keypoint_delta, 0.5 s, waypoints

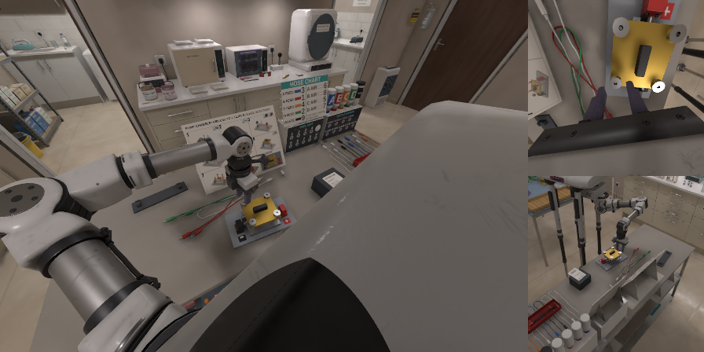R -71 477 391, 0 100 0, 66 0 -75, 36. Base. Camera 602, 0 69 72, 100 0 0

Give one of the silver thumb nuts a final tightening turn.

R500534500501500501499500500 B500500500
